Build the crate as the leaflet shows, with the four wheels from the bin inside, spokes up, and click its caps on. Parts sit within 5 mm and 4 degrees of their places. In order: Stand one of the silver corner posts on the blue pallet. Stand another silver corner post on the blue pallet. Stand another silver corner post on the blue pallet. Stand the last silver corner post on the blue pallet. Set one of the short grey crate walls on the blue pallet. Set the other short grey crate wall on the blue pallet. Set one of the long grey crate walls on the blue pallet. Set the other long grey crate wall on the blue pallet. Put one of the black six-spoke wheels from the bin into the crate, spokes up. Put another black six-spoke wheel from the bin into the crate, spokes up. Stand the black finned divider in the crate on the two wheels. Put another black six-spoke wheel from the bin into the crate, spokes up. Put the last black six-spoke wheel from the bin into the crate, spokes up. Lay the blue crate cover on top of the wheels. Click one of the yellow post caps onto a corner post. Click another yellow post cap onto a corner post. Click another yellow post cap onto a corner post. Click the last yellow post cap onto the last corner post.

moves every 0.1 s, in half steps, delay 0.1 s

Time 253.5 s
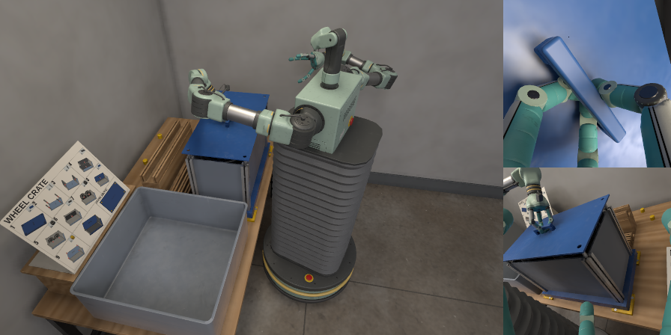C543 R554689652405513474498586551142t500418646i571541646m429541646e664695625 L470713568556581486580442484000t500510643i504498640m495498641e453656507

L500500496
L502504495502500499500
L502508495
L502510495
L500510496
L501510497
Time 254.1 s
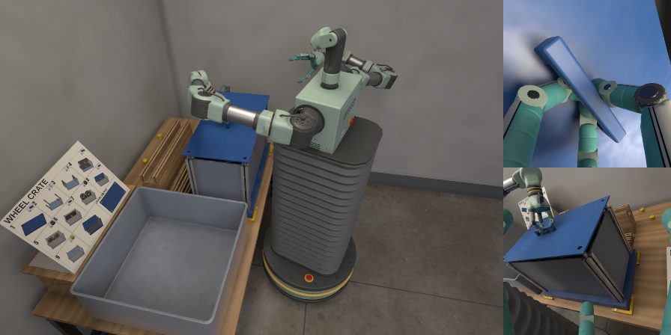C543 R554689652405513474498586551142t500418646i571541646m429541646e664695625 L470715567557581487579442483000t500510643i504498640m495498641e452658507

L501510497
L503510497
L503510497
L501510497
L501510497
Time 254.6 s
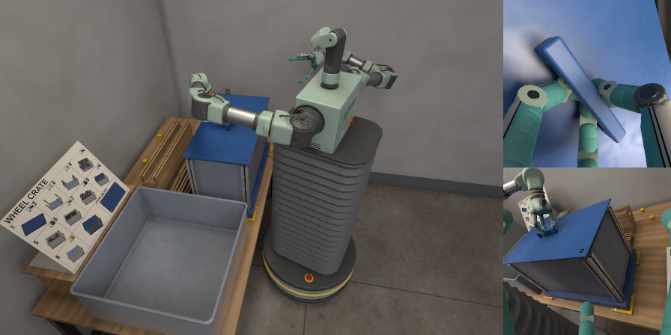C543 R554689652405513474498586551142t500418646i571541646m429541646e664695625 L470718567557581487579442483000t500510643i504498640m495498641e452660507

L500510496
L500510496
L500510496
L501510497
L501510497
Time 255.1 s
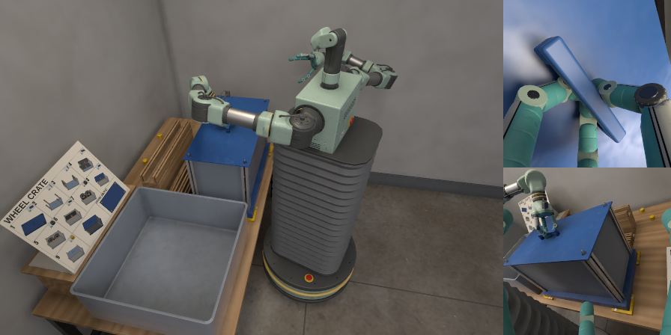C543 R554689652405513474498586551142t500418646i571541646m429541646e664695625 L470722567557581487580442483000t500510643i504498640m495498641e452661507

L501510497
L501506497
L501494497
hold
hold
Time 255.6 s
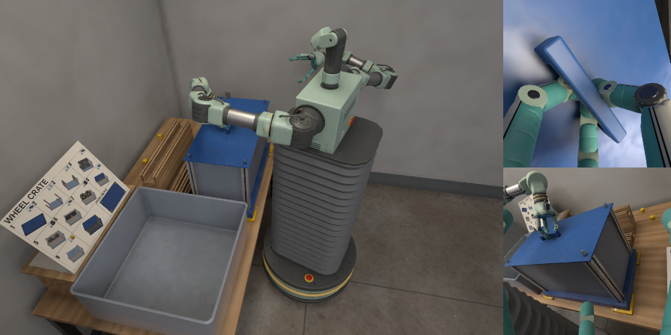C543 R554689652404513474498586551142t500418646i571541646m429541646e664695625 L470723567557581487580442483000t500510643i504499640m495499641e452662507

hold
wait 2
L503496497t500479486i478512481m523512480
L501496497t500492494i491504493m510504493
L499494498t500511501i512492504m489492503
Lt500521503i523486506m478486506
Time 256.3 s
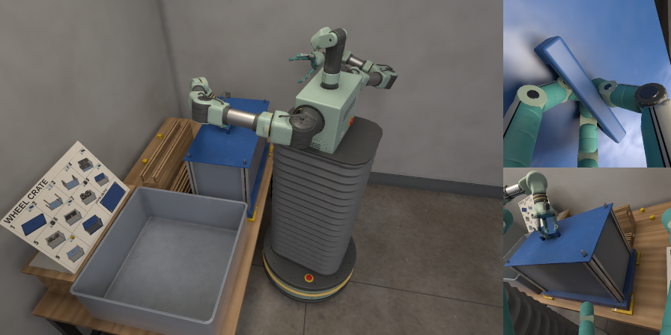C543 R554689652405513474498586551142t500418646i571541646m429541646e664695625 L470723567557581487579442483000t500511643i505498640m494498640e452662507

L497490499t500522504i526484507m475484507
L495492498t500513502i528485507m473485506
L492494497t500504501i528486507m472486506
L492494497i527487505m472487505
L492494497t500499500i526487505m474488505
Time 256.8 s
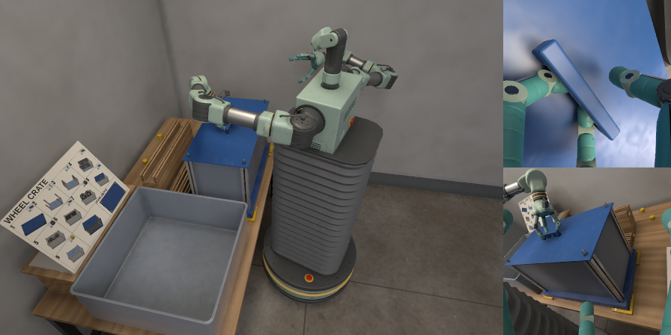C543 R554689652404513474498586551142t500418646i571541646m429541646e664695625 L469720568557581487579441483038t500533647i520487643m479487643e452661508

L489492500i524488504m478489504
L479478503i518489503m485490503
L468460501i511491502m492492502
L458440484498492505500i504494501m499495501
L454428461496482511500i490504500m512505499
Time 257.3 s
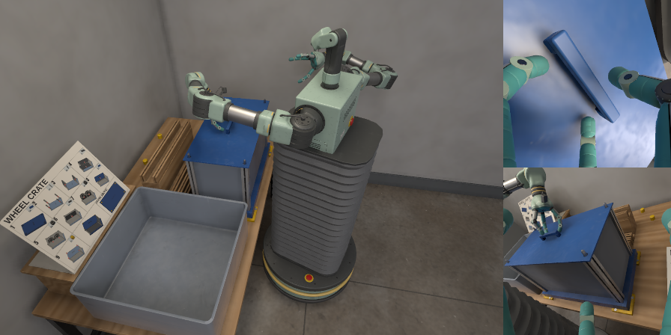C543 R554689652405513474498586551142t500418646i571541646m429541646e664695625 L465716568557581487580442483073t500532647i545475648m456475648e453658509

L465438430495472518500i485508498m515508498
L479458409494466520500i485508498m513508498
L491474397493462523500
L495482395493458523500
L497480394494458525500i498501500
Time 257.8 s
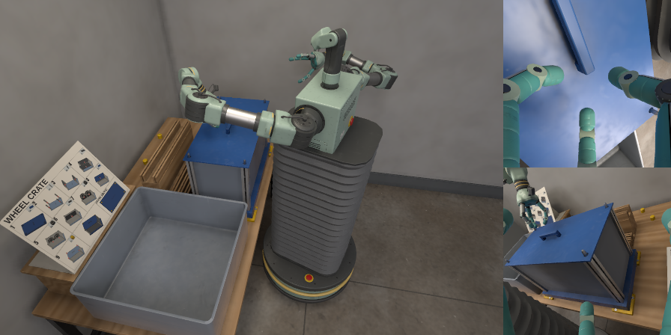C543 R554689652404513474498586551142t500418646i571541646m429541646e664695625 L459706552546589495589454507049t500532647i529483647m471484647e450649486

L497482394493458523500
L497480394491458524500
L497482394491458524500
L497482394491458524500
L496484392493460523500
